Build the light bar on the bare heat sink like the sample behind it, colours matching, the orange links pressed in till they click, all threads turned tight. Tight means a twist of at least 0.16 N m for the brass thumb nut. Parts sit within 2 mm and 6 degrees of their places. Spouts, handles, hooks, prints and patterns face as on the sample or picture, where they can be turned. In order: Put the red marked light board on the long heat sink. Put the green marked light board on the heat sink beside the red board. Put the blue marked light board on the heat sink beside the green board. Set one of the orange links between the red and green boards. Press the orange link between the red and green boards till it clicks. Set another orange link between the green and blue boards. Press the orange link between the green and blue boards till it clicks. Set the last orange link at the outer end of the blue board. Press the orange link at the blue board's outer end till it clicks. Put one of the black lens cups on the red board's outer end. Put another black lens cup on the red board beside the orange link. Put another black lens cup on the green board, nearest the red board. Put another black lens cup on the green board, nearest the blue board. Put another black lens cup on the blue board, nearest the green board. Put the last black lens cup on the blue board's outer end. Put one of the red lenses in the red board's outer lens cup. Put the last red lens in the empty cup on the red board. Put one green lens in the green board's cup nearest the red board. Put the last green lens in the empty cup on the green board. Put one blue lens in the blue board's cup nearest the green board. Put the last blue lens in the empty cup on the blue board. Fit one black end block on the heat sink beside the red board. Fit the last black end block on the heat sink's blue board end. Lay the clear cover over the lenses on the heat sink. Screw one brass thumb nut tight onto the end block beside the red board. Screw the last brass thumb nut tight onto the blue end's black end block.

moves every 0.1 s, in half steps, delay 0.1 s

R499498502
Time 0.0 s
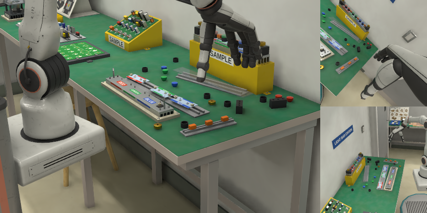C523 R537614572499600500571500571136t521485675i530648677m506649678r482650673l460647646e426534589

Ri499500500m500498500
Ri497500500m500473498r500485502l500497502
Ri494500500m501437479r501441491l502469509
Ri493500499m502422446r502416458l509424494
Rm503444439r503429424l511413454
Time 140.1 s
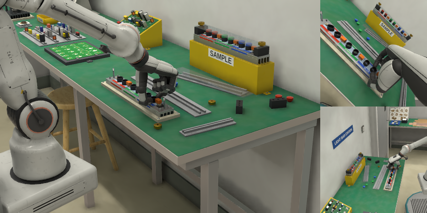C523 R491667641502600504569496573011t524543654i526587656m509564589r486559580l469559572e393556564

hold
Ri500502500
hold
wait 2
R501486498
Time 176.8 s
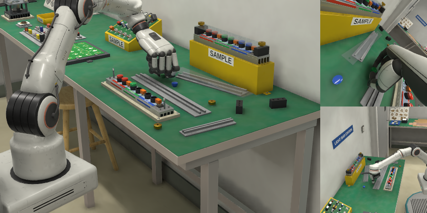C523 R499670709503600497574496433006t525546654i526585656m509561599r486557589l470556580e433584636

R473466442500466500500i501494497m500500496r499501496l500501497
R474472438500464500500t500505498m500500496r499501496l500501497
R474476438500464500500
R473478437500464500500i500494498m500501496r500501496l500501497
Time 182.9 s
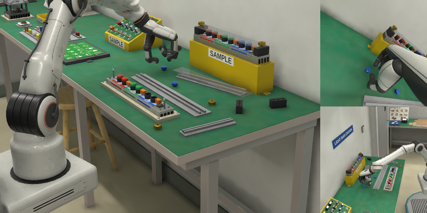C523 R500665738503600499596497528017t524539655i524594657m508562605r486557594l469556585e431578630

hold
hold
hold
hold
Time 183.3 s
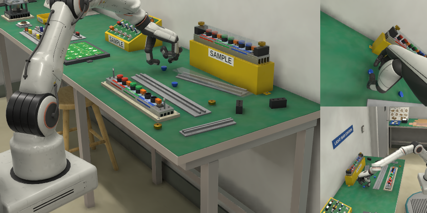C523 R500667740504600500596496528017t524539655i524594657m508562605r486557594l469556585e431579631

hold
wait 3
R500504497
R498512499
R498520499
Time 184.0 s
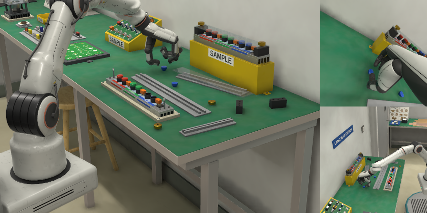C523 R500668740504600501596496528017t524539655i524594657m508562605r486557594l469556585e431579631

R500522497
R501516496
R501510498t500503500i500497500
Rt501505500i501495500
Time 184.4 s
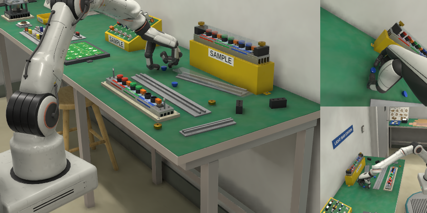C523 R500673740504600501596496528017t524539655i524594657m508562605r486557594l469556585e431580632

R500502497i501495500
Rt500503500i501494500
R500500497i500494500
Rt499502500i500494500
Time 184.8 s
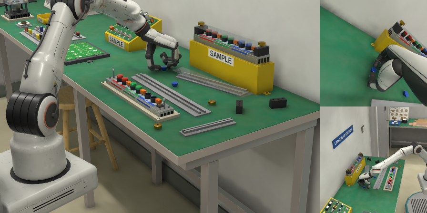C523 R500673740504600501596496528009t525544655i525588657m508561605r486557594l469556585e431580632

Rt500499500i500499499
Rt500500499i500498498r500500499
Rt501503498i501496497m500500496r500501496l501500497
R500496497t501505497i501494497r500500496l501501496
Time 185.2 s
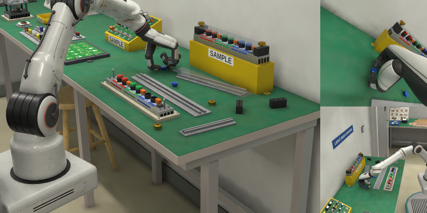C523 R500674740504600501596496528008t524544655i525586656m508561605r486557593l469556584e431580632

R500482497t501505498i501495498m501500495r500500496
R500468493t501506498i501494498m501500495r500500496l501501496
R497456468t500505499r500500496
R491452438m500500496r500501496l501501497
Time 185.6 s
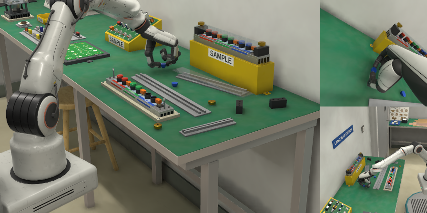C523 R500670739504600501596496528007t525545654i526584656m509562598r486557588l470557579e431579631

R486458412500502503500t500506498m500500496r500501496l500501497
R484472398
R485482391m500500496r500501496l500501497
R485484391
